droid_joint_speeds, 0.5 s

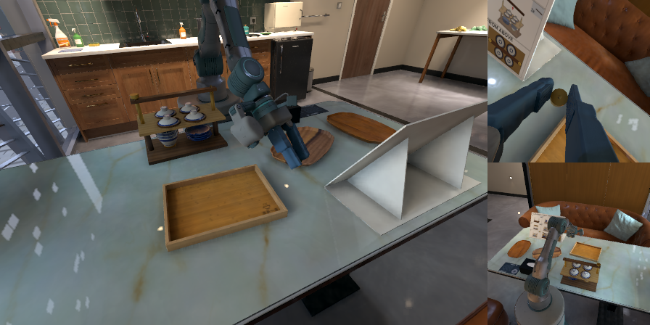R joints 28 41 90 72 18 83, 747 -297 872, 72 -4 -69, 4 -99 10, 26. Torso joints 56. Base. Camera 988 -703 1187, -60 57 -56, 71 71 -3

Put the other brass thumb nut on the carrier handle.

[0.27, -0.56, 0.63, 0.08, 0.33, -0.44, 1.00, 0.000, 0.000, 0.000, 0.000]
